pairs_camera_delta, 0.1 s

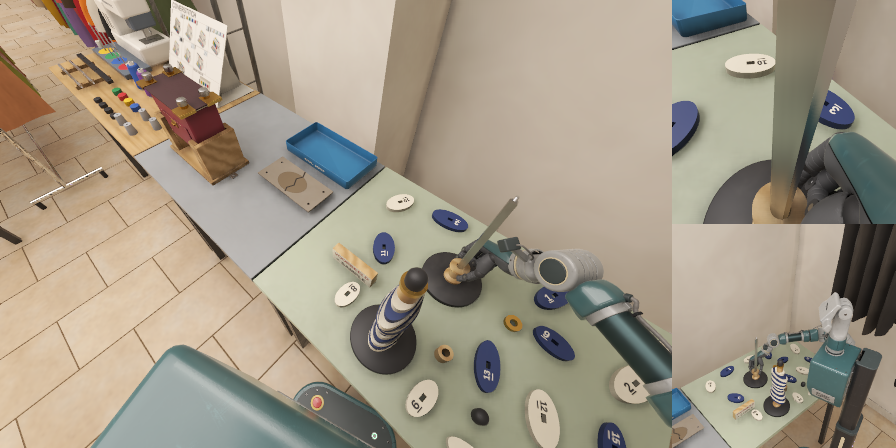R 299 110 662, -49 57 66, 14 -69 71, 17, tips 14 24 123, 15 67 124, 7 45 63, -10 43 56, -22 42 51. Base. Head 25 55. Camera 664, 0 -58 -82

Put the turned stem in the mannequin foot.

position x=+0 y=+0 z=-1 rotation rx=-0.1 ry=+0.0 rz=+0.0 grip=-15 thumb thumb_x=+1 thumb_y=+7 thumb_z=-1 index index_x=+0 index_y=-6 index_z=-1 middle middle_x=+0 middle_y=+0 middle_z=+1 ring ring_x=+0 ring_y=+0 ring_z=+0 little little_x=+0 little_y=+0 little_z=+0 | base forward=+0 left=+0 turn_left=+0.0
